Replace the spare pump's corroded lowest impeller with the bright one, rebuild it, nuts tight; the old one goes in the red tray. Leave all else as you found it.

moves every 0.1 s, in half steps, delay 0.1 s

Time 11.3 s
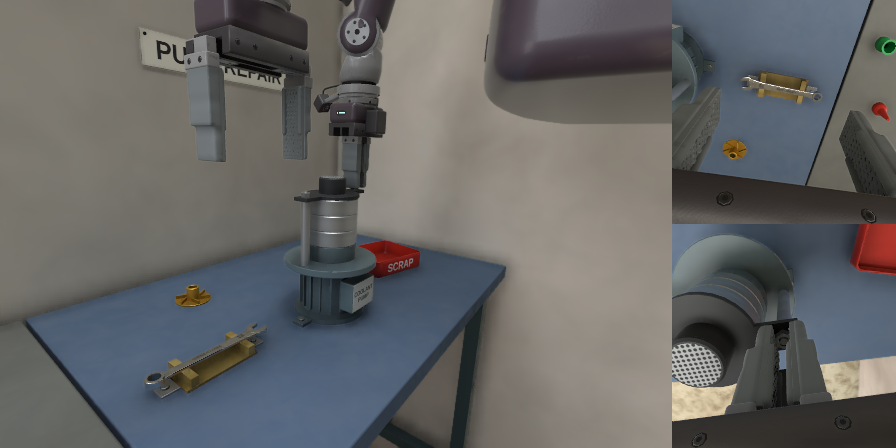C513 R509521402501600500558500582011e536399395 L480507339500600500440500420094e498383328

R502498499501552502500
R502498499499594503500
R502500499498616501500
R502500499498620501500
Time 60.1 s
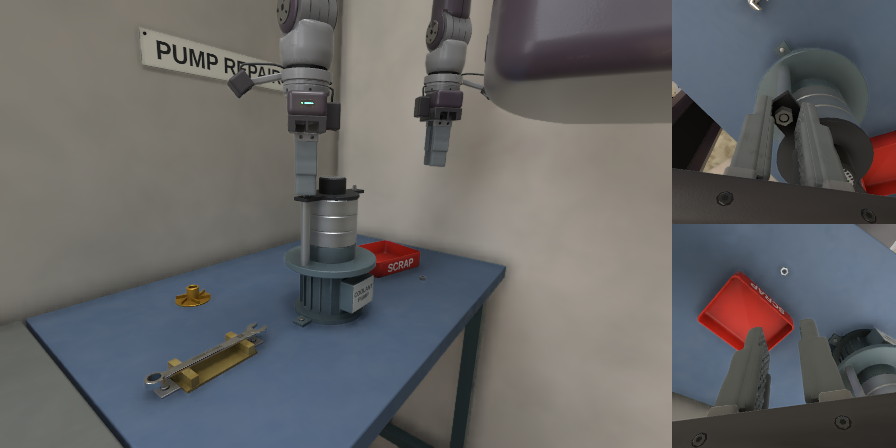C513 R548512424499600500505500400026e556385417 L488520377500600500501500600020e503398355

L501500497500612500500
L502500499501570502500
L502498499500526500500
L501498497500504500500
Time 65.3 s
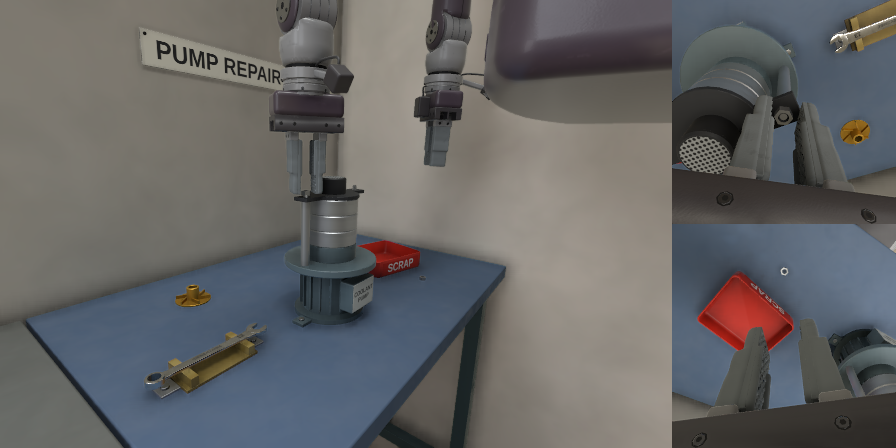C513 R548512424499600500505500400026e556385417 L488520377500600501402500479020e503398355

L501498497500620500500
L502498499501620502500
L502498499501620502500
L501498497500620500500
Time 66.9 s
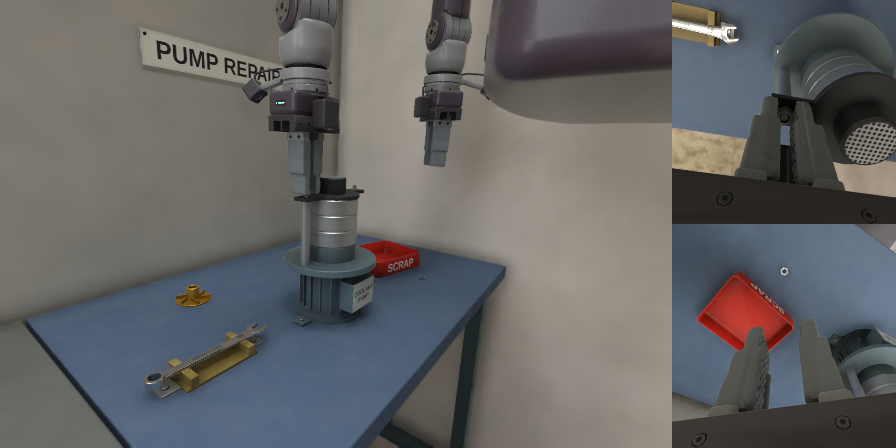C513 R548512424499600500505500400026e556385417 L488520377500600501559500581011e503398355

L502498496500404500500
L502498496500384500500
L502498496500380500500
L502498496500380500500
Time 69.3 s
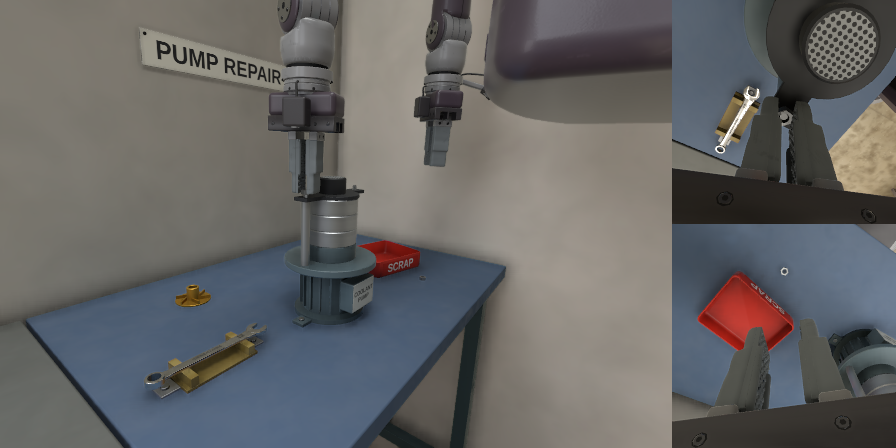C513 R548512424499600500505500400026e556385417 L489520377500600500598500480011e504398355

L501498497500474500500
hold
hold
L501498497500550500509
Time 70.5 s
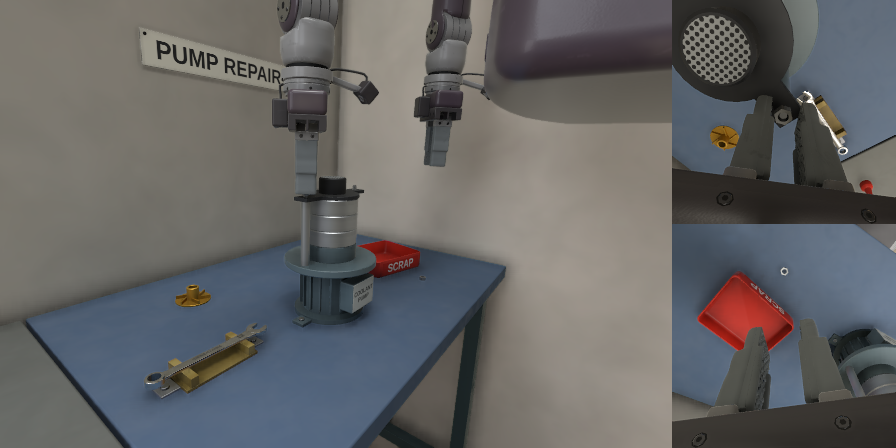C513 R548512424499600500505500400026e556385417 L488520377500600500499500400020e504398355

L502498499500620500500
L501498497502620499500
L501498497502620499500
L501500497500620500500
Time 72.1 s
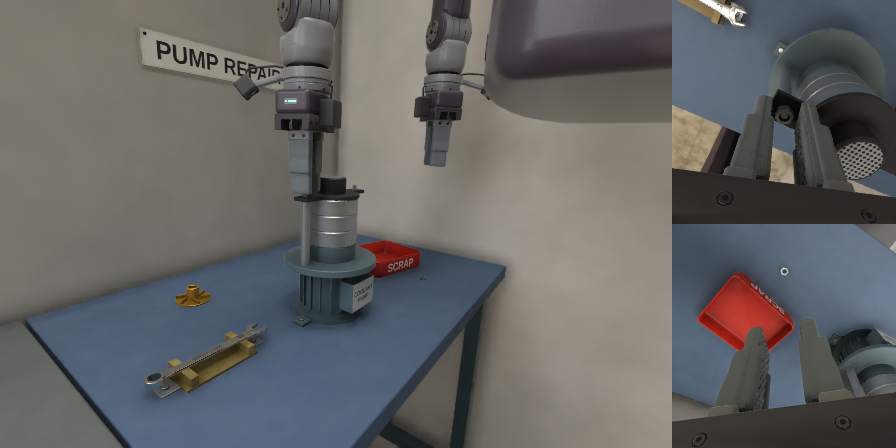C513 R548512424499600500505500400026e556385417 L489520377500600500544500590020e504398355

L501500497500526500500
hold
hold
L502498499500494500488
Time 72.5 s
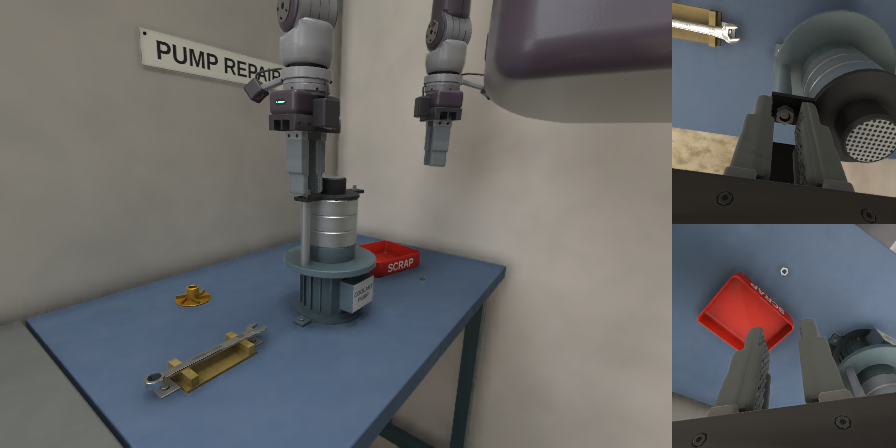C513 R548512424499600500505500400026e556385417 L489520377500600500562500579020e503398355

L502498499500480500500
L499498498501442502500
L499498498501404502500
L499498498500384500500
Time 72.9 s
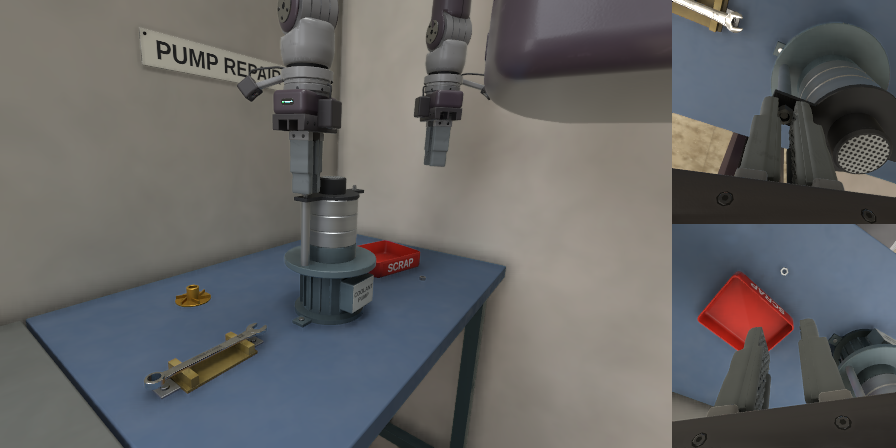C513 R548512424499600500505500400026e556385417 L489520377500600500535500593012e504398355

L499498498500380500500
L501498497500382500500
L501498497500382500500
L500498496500382500500
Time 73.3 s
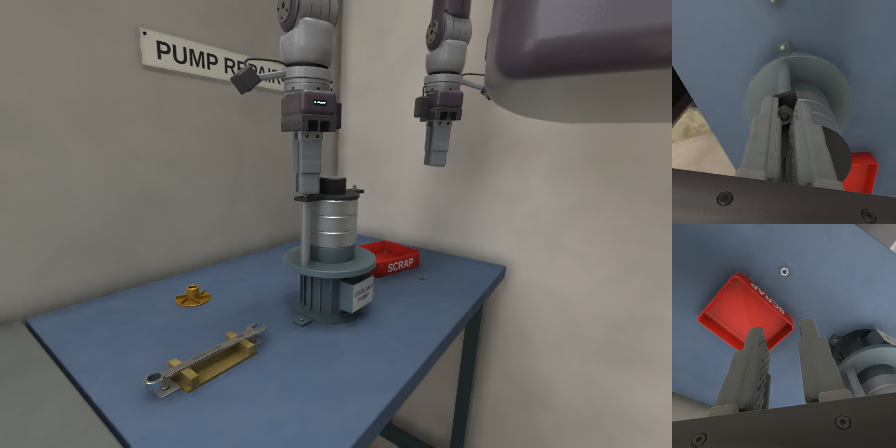C513 R548512424499600500505500400026e556385417 L489520377500600500450500587012e503398355

L500498496500382500500
L500498496498380501500
L500498496498380501500
L500498496500382500500
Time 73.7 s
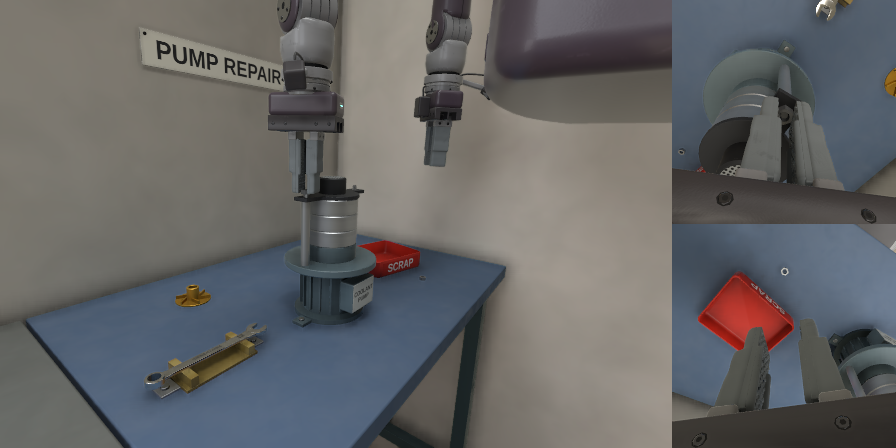C513 R548512424499600500505500400026e556385417 L489520377500600500401500516012e504398355

L500498496500382500500
L501498495500382500500
L502498496500382500500
L502498496498382501500
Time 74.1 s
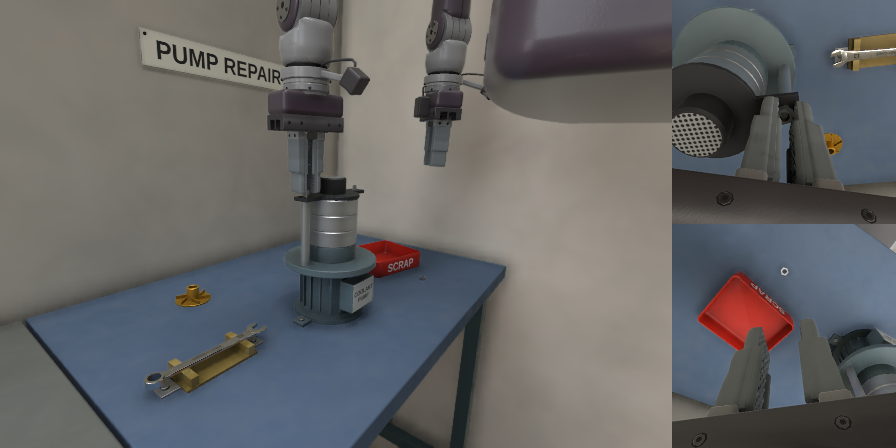C513 R548512424499600500505500400026e556385417 L488520377500600501425500434012e503398355

L502498496498380501500
L502498496500380500500
L502498496500382500500
L502498496500382500500
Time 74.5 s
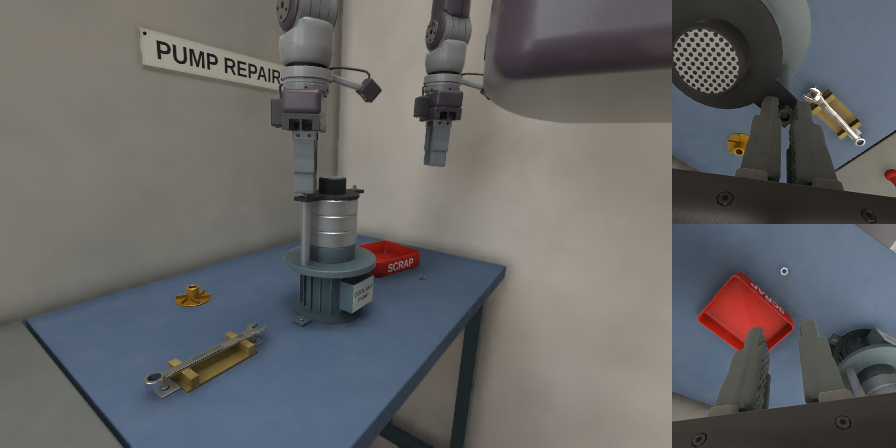C513 R548512424499600500505500400026e556385417 L488519377500600501505501400012e504398355

L502498496500380500500
L502498496499382498500
L502498499499382498500
L502498499498382501500
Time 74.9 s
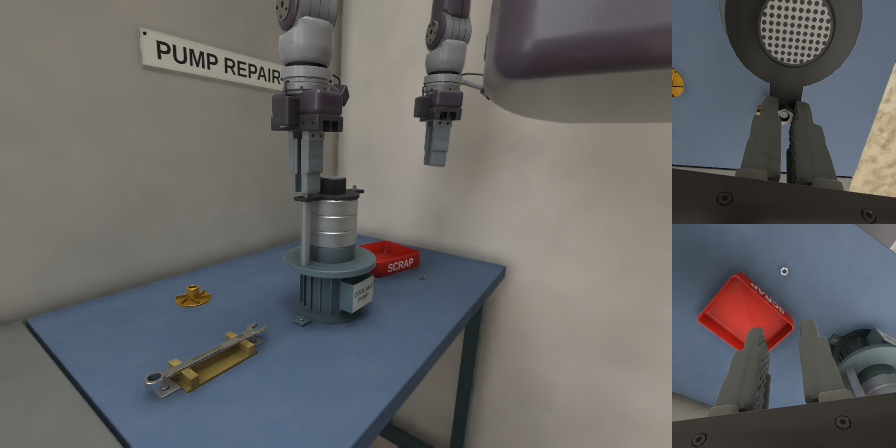C513 R548512424499600500505500400026e556385417 L488519377500600501580500440012e504398355

L502498499498390501500
L502498499500430500500
L502498499500474500500
L501498497
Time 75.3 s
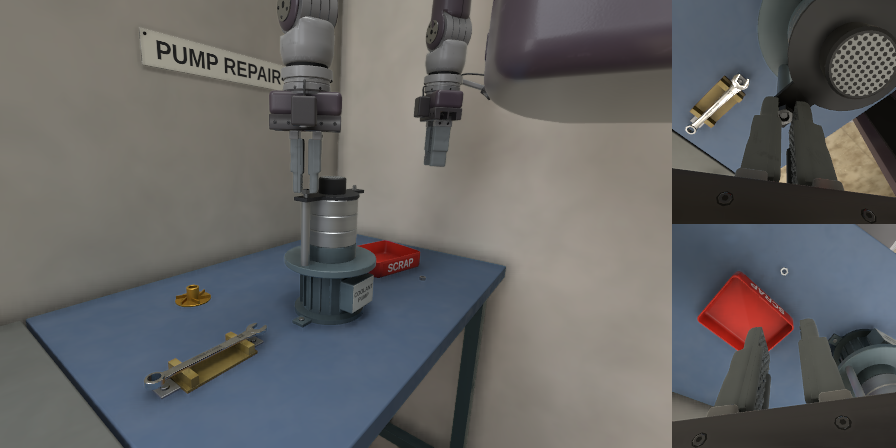C513 R548512424499600500505500400026e556385417 L489519377500600500600500500012e504398355

hold
L501498497500508500510
L502498499500546500509
L502498499502588499500
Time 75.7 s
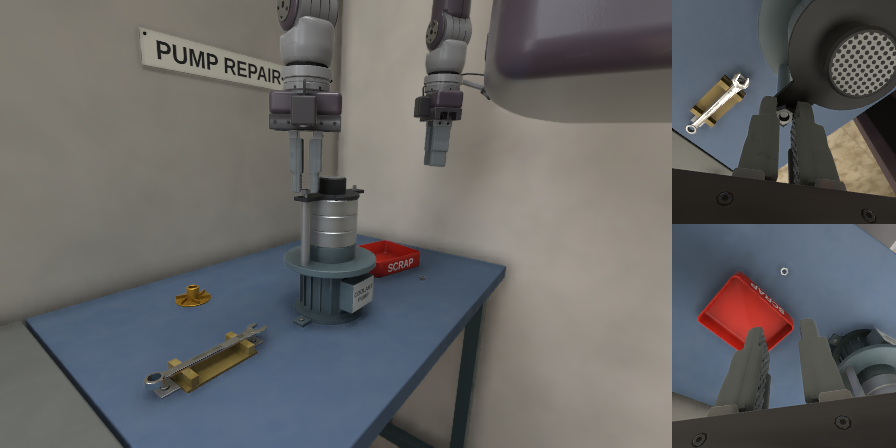C513 R548512424499600500505500400026e556385417 L489519377500600500600500494022e504398355

L501498497502612499500
L501498497500618500500
L501498497500620500500
L502498499500620500500
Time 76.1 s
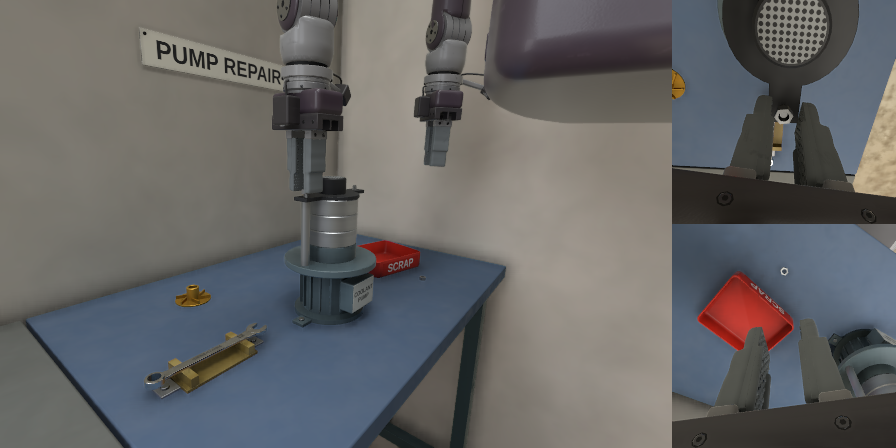C513 R548512424499600500505500400026e556385417 L489519377500600500563500423021e504398355

L502500499500620500500
L501500497500620500500
L501498497502620499500
L501498497502620499500
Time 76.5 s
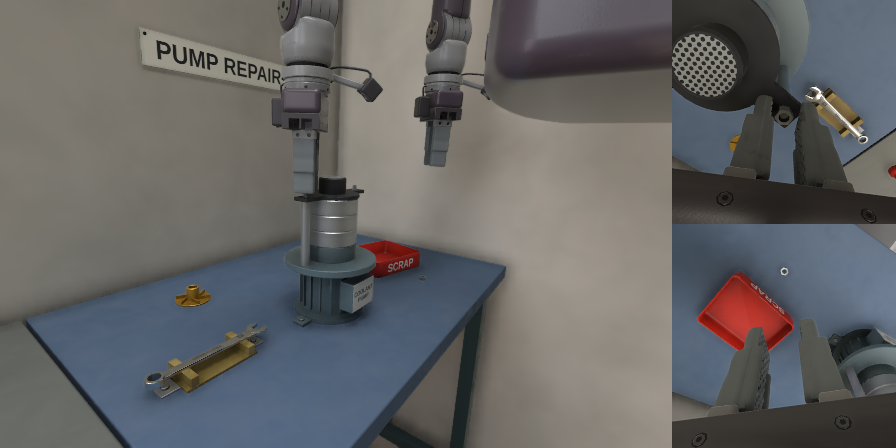C513 R548512424499600500505500400026e556385417 L489519377500600500479500402021e504398355

L501500497500620500500
L501498497500620500500
L502498499500620500500
L502498499500620500500
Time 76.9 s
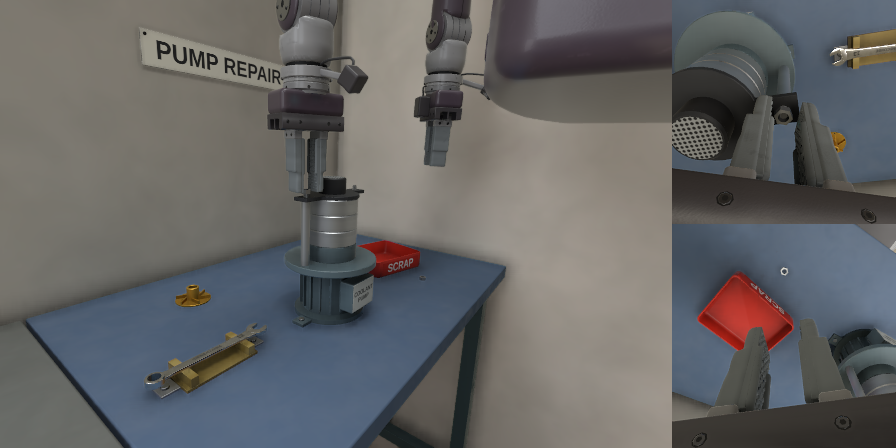C513 R548512424499600500505500400026e556385417 L489519377500600500411500455021e504398354

L501500497500620500500
L501498497500620500500
L501498497502618499500e497498506
L500498500503618501500
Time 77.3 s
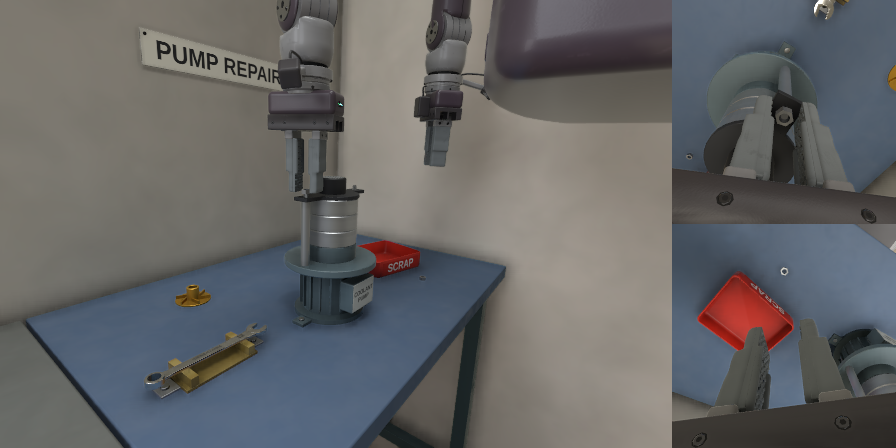C513 R548512424499600500505500400026e556385417 L489519377500600500409500542021e504398354

L501500497501620502500
L501498497500622500500
L502498499500620500500
L502498499502620499500
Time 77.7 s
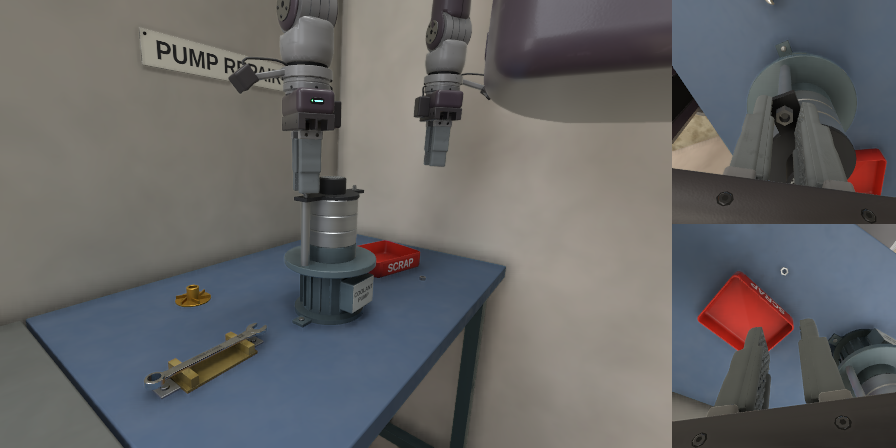C513 R548512424499600500505500400026e556385417 L488519377500600500476500597021e503398355

L501498497502620499500
L501498497500612500500
L501498497501570502500
L502498499500526500500
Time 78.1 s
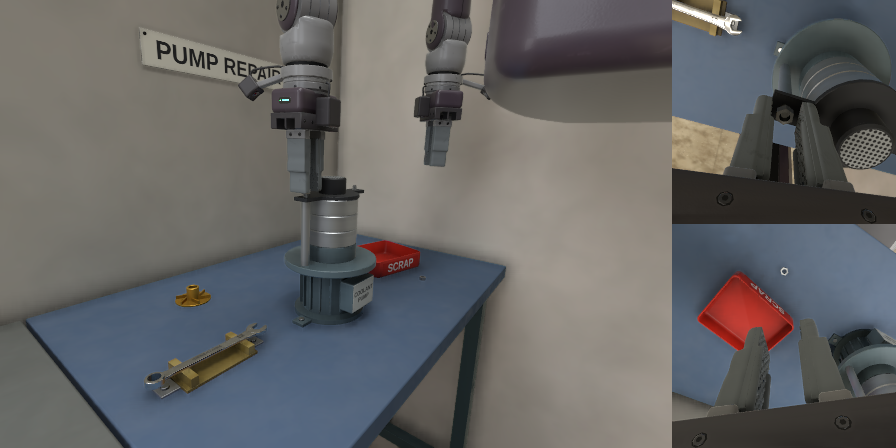C513 R548512424499600500505500400026e556385417 L489519377500600500555500583021e504398355

L502500499500504500500
hold
L501498497
L501498497500498500479
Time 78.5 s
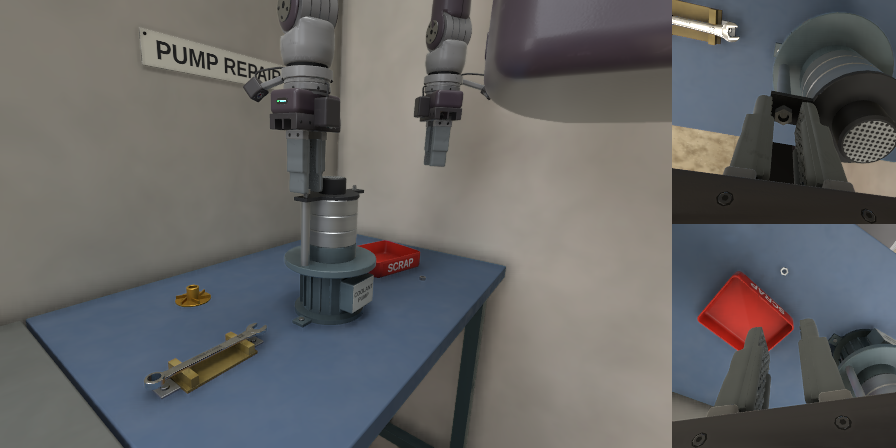C513 R548512424499600500505500400026e556385417 L489519377500600500559500580021e504398355

L501498497500494500500
L501498497500482500500
L501498497500444500500
L501498497500406500500
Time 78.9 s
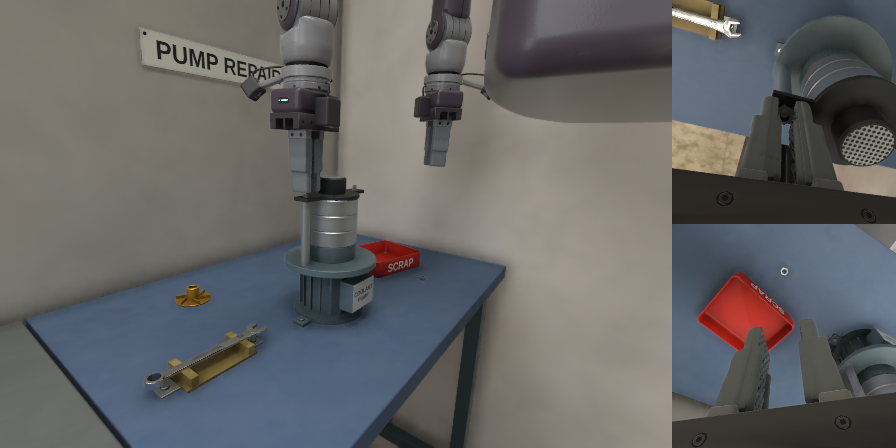C513 R548512424499600500505500400026e556385417 L489519377500600500550500587011e504398355

L501498497500386500500
L501498497500384500500
L501498497500384500500
L501498497498384501500
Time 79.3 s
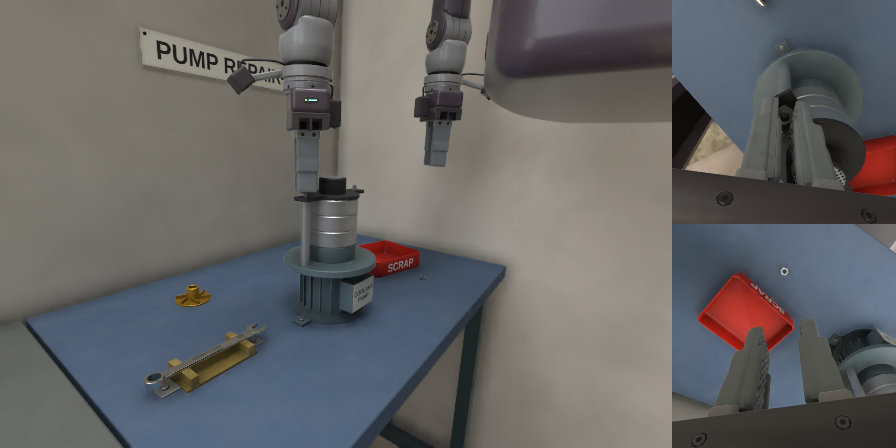C513 R548512424499600500505500400026e556385417 L489519377500600500470500595011e503397355

L501500497498384501500
L501500497500384500500
L501498497500384500500
L501498497500384500500
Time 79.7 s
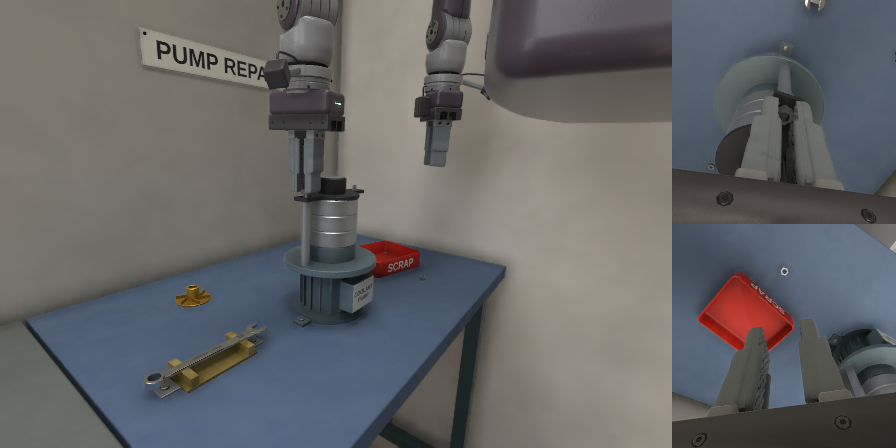C513 R548512424499600500505500400026e556385417 L489519377500600501408500538011e504398355

L501498497500384500500
L501498497500384500500
L501498497500384500500
L501498497499384498500
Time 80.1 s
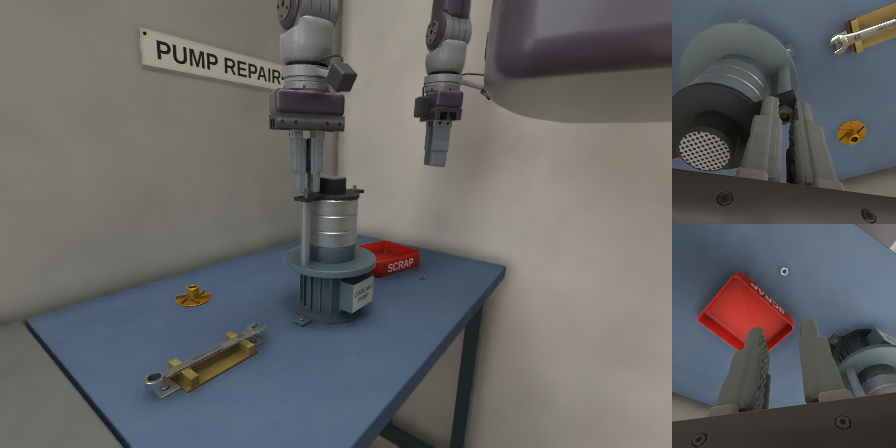C513 R548512424499600500505500400026e556385417 L489519377500600501411500454011e504397355

L501498497499384498500
L501498497500384500500
L501498497498386501500
L501498497498384501500
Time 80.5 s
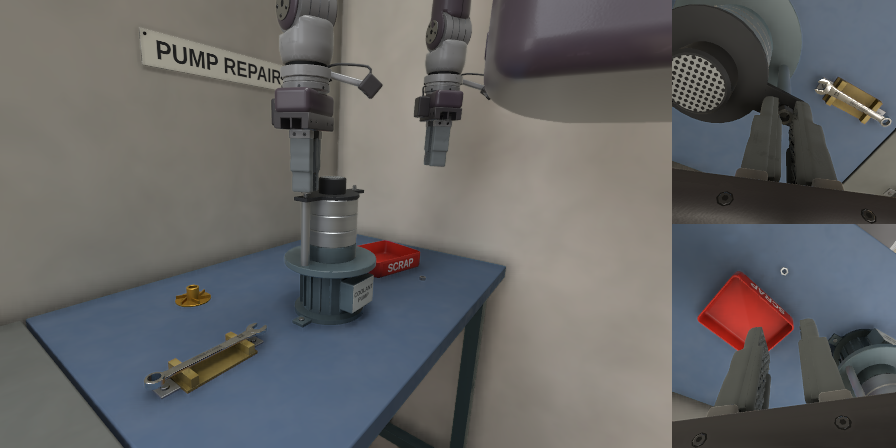C513 R548512424499600500505500400026e556385417 L488519377500600500477500403011e504397355

L501498497500384500500
L501498497500384500500
L502498499500384500500
L502500499501384502500
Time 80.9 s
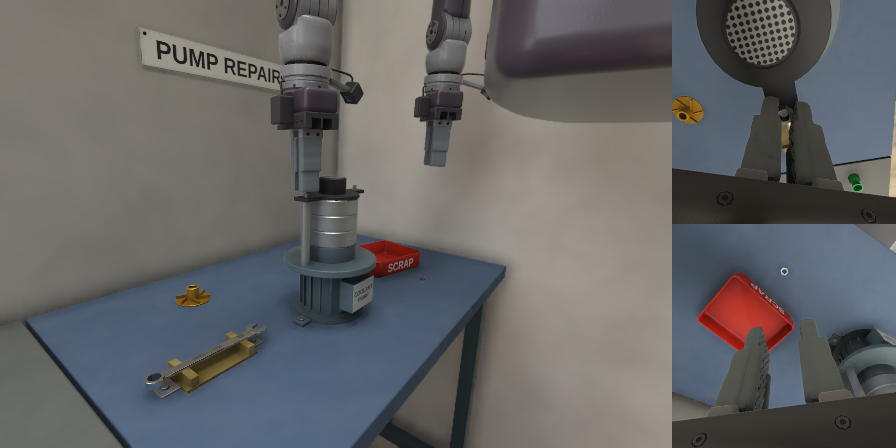C513 R548512424499600500505500400026e556385417 L488519377500600500559500420011e503397355

L501500497501384502500
L501498497500384500500
L501496497500384500500
L502498499498392501500
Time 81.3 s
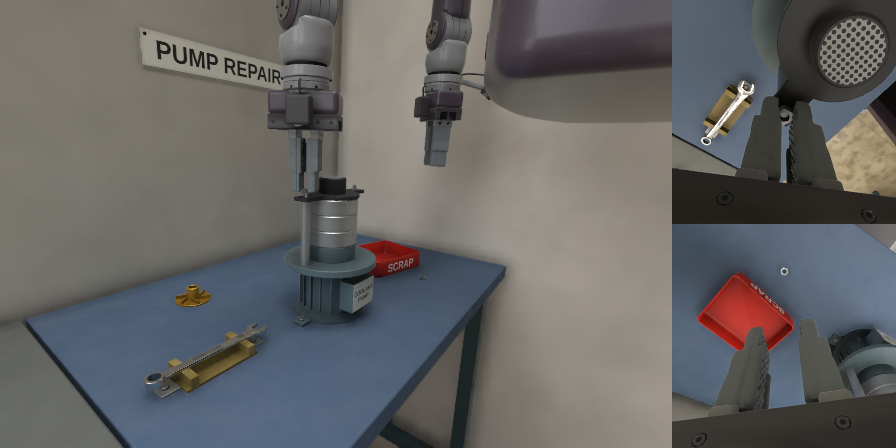C513 R548512424499600500505500400026e556385417 L488519377500600501600500493011e504397355

L502496499500432500500
L501494497500476500500
L501494497500496500500
hold
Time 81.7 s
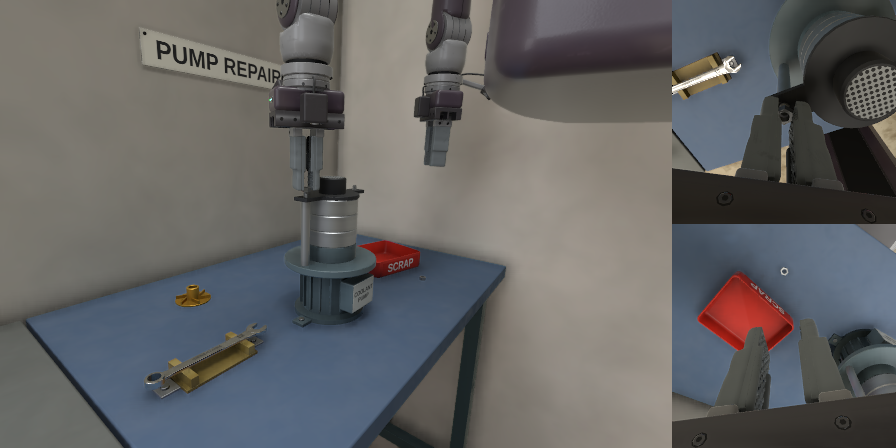C513 R548512424499600500505500400026e556385417 L488518377500600500594500534011e504397354

hold
hold
R501498497500500500540 L501482497500504500500
L499462498500512500500
L491444496500526500500
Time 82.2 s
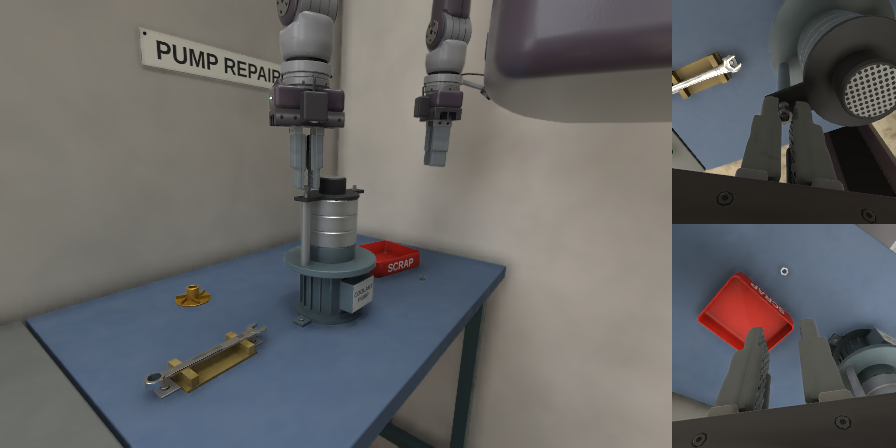C513 R548512424499600500505500400032e556385417 L488517377500600500594500533011e504396354

R500498496 L481436495500538500500
R485498486500504500500 L468450493500544500500
R463498473500510500500 L456476491500546500500
R437498455500522500500 L441512490500558500500
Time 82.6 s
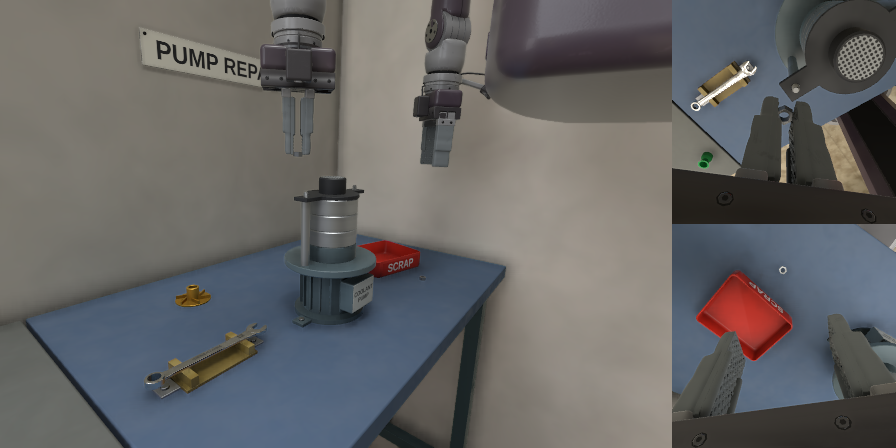C513 R547511423499600500504500400066e555385416 L485505376500600500600500508011e506389347

R416496442499532498500e457506437 L434540489500572500500e447538512
R402494434499540498500e466506425 L435564491501586502500
R405494430500544496500e470512423 L446578490501598502500
R396486428501550497500e463508427 L456580491501604502500
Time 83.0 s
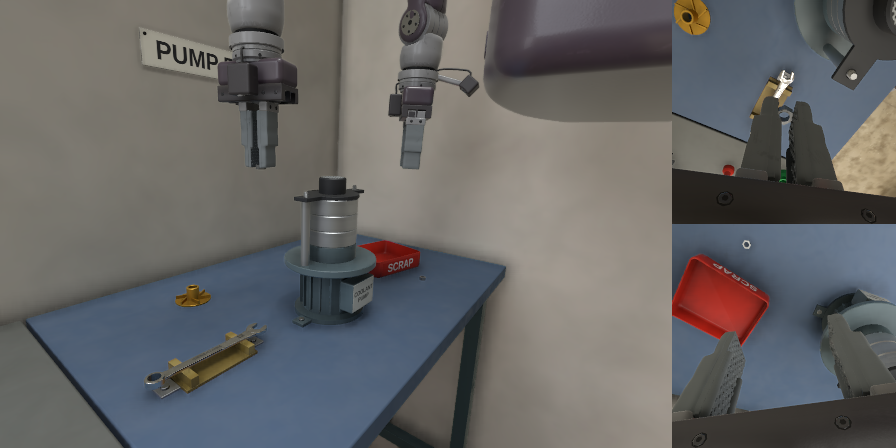C513 R532513412499600499484499401066e546387406 L471513374501600500591499458011e496396349

R400494426499550503500 L463588491503604501500
R405498430499544503500 L469592495503602501500
R410496436498536501500 L475596496502602503500
R432496449498526501500 L480602498502602503500
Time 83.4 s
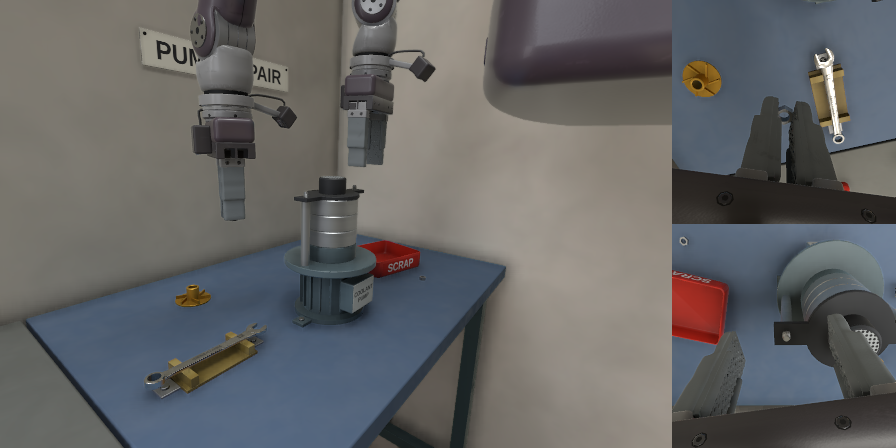C513 R510511397500600501450501413066e538389391 L462532373501600500535500406011e485412352

R453496462497516502500 L486606496501602502500
R475498480 L492610498501594502500
L495606499501580502500
L499586498502554503500
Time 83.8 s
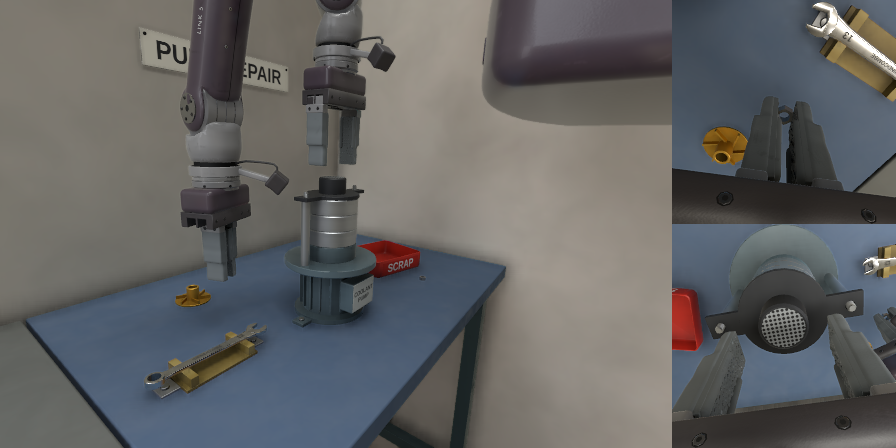C513 R499511389500600500439500420066e534393386 L458554372501600500463500407011e479433355

L502560499504530502500
L504534500501512502500
L503516501
L501508502
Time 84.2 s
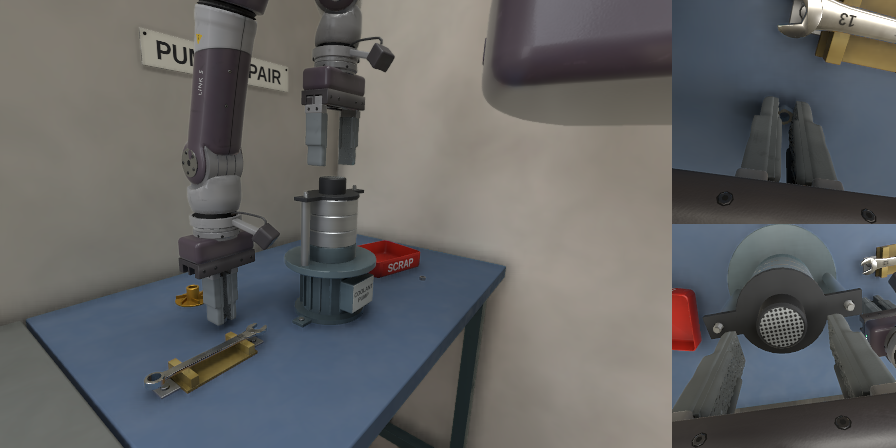C513 R499511389500600499440500420066e534393386 L458569372500600500440500420011e478447355

L503506501
hold
L502500499
hold
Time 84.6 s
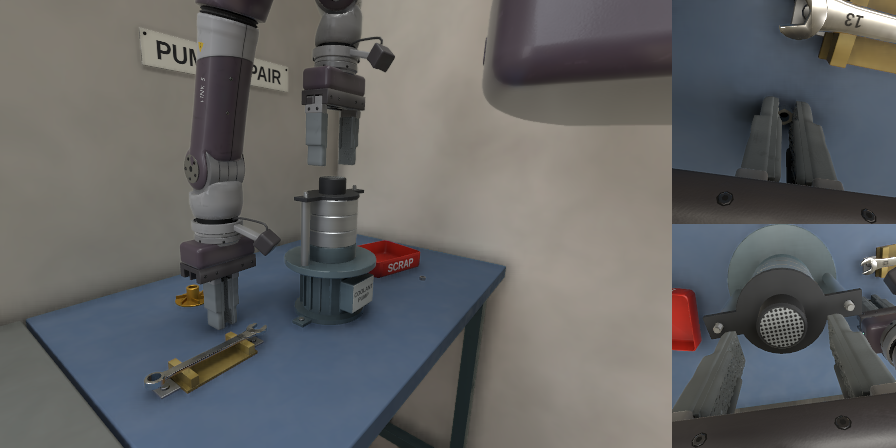C513 R499511389500600499440500420066e534393386 L458570372500600500440500420011e478448356

hold
R503512501 L502500499500500500515
R503526501
R503534501503502501500
R503534501
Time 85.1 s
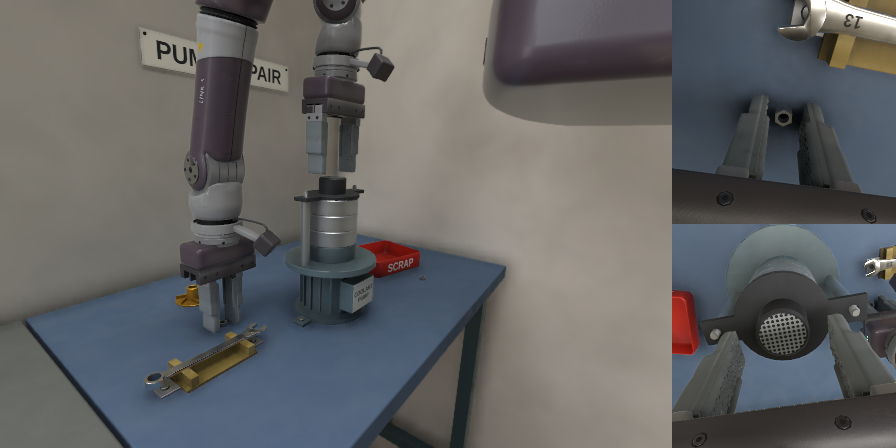C513 R499515389500600500440500420066e532395386 L458570372500600500440500420026e478448356

R504528500
R504516500
R504506500
R502502499
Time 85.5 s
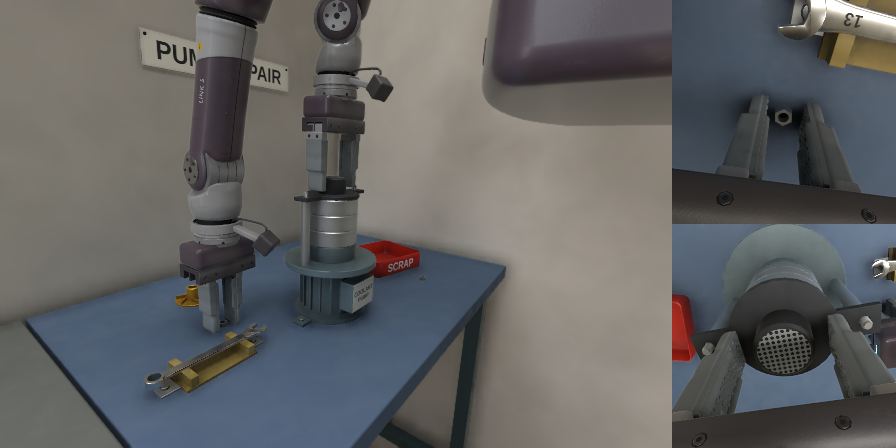C513 R499520389500600501439501421066e529399386 L458570372500600500440500420026e478448356

R502500499
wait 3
L503498501
hold
L503498501
hold
hold
R503498501500500500463
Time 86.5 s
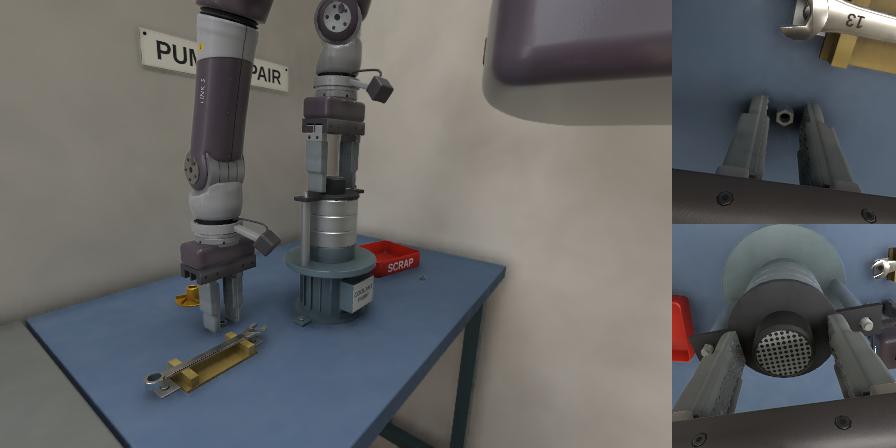C513 R499520389500600501439500421066e528399386 L458570373500600500440500420026e478448356

hold
hold
hold
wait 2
R502482499 L503476501500500500540
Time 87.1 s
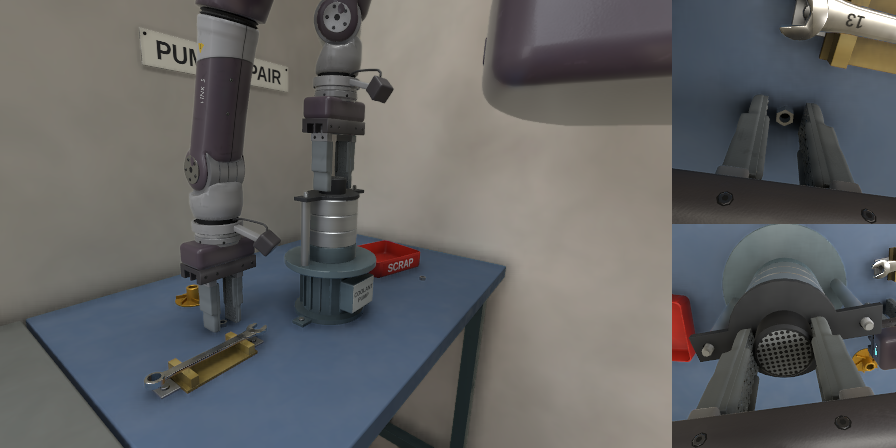C513 R499520389500600501439501421042e528399387 L458570373500600500440500420026e478448356

R503464501 L503452501500500500540
R501456509 L502422499500504500540
R497458523 L503398498500508500527
R489474545 L507384500500526500500
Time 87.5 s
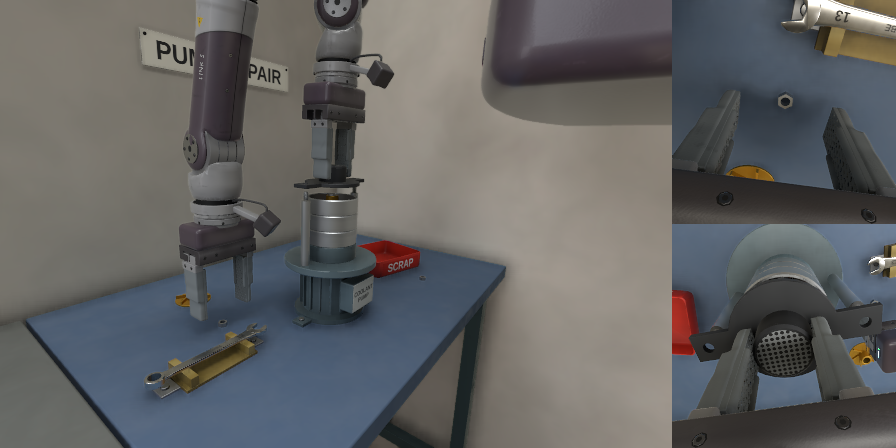C513 R499515390500600501439500421042e532395387 L458561373499600501439500421075e479439355

R482496566 L512380505499544498500
R477526585 L522380510499560498500
R476548595 L536384514499568498500
R475566593 L553396520497574499500
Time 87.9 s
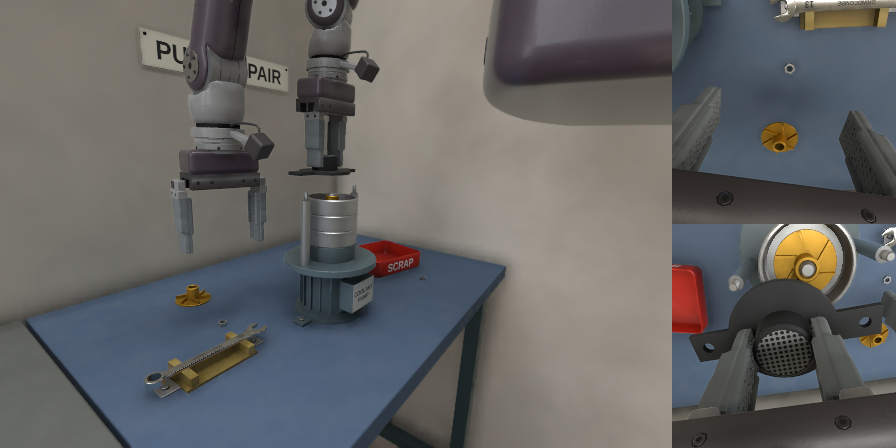C513 R495514403500600500439500421042e531397395 L460536373499600501419500442093e484416353

R478578586 L570410526497576499500
R482588577 L588434533499574498500
R483594567 L601460539499572498500
R484600557 L607486542499566498500
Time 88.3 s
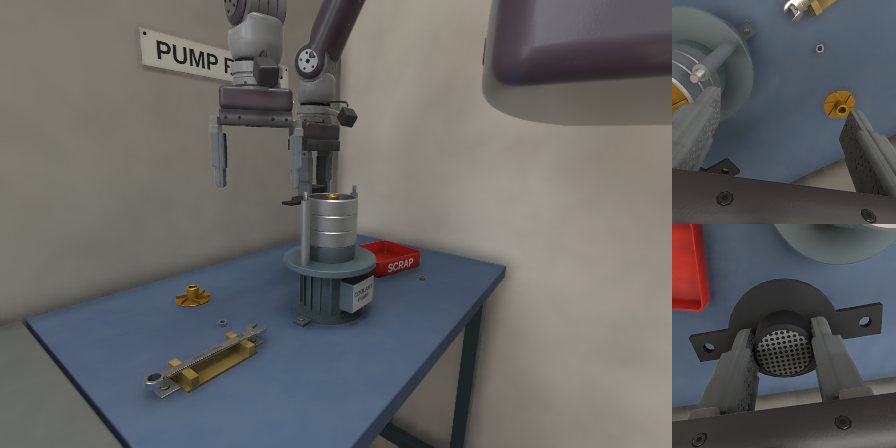C513 R490530422501600500439500421042e525414408 L474517379499600501400499492093e497400352

R487606549 L605504539499558498500
R490610535 L586514529499542498500
R492606523 L560516521501526497500
R497586511 L532510512
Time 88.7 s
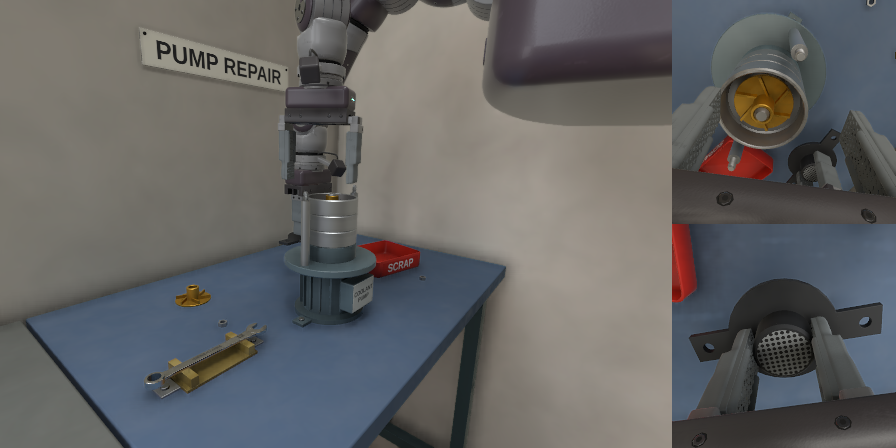C513 R486553432501600499439500421042e521437416 L494517387499600500406499533093e510398358

R501560502
R501534497
R501516497
R501508497500498500500
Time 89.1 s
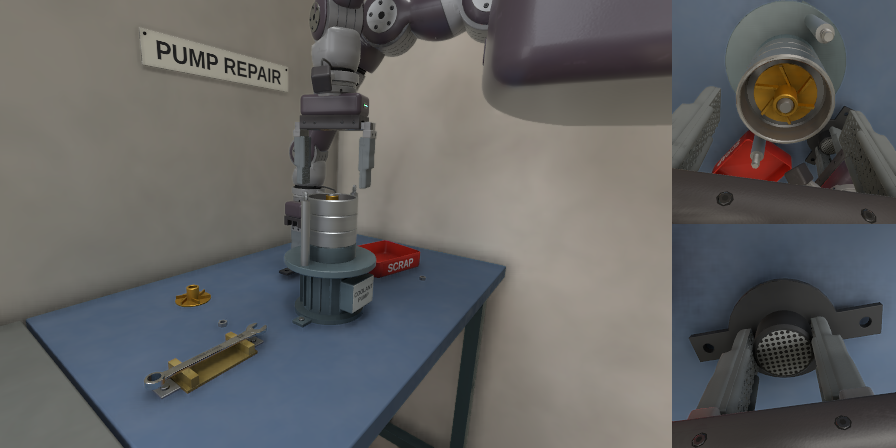C513 R486567434500600500439500421042e521451417 L498518389500600500407500538093e512399360

R499506498
hold
hold
hold
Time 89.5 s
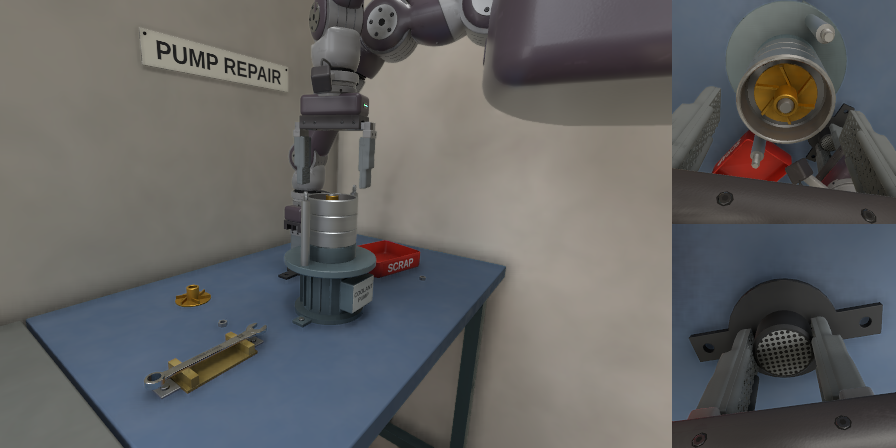C513 R486569434500600500440500420042e522454416 L498518389501600500407500538093e512399360

hold
hold
R501496497
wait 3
R502498499500500500524 L502504499501502502500
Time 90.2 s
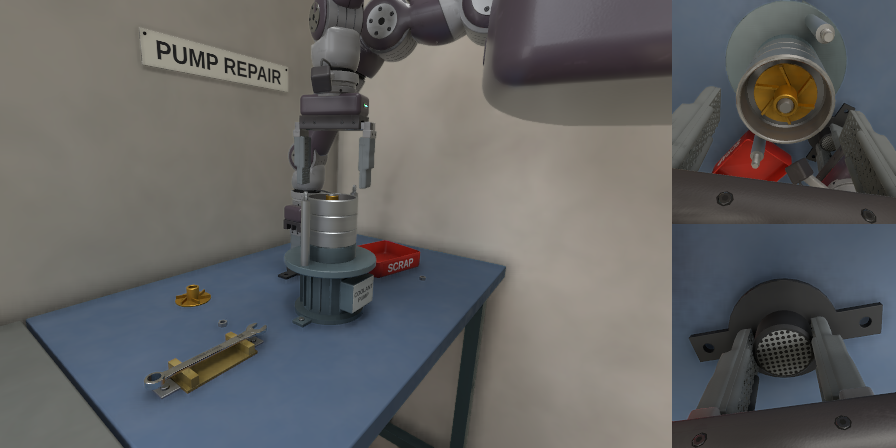C513 R486568434500600500440500420042e522453416 L498518389501600500407500538093e512399360

L501510497499502503500
L499516498
L500522500
L501528497
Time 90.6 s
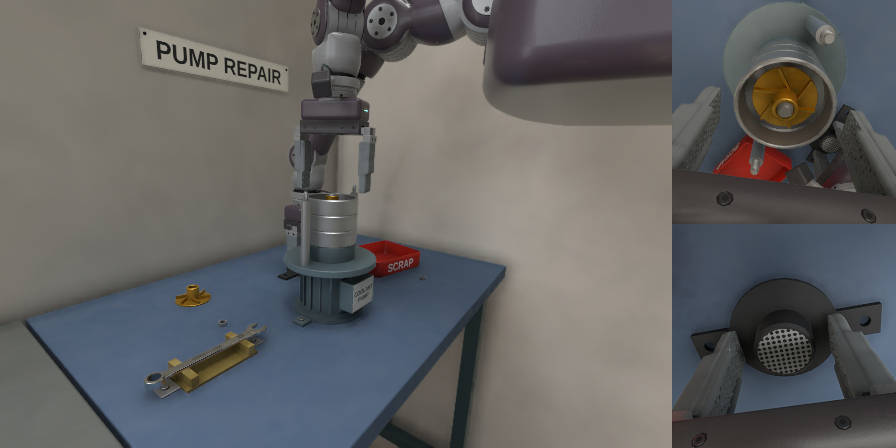C513 R486568434500600500440500420066e522453416 L498520389500600500408500539093e512401361

R501498497 L501528497
L502522499
L502516499
L501508497
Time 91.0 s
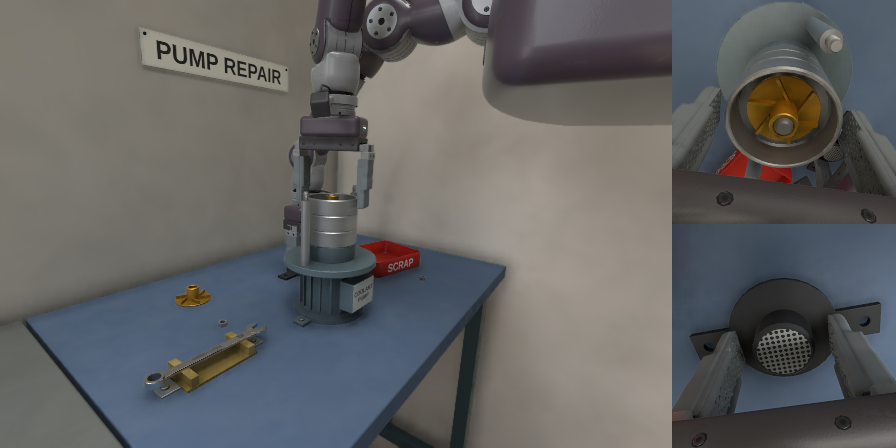C513 R486568434500600500440500420066e521453416 L498526389500600500408500539093e510405364

L501502497
hold
hold
L502498499500500500475
hold
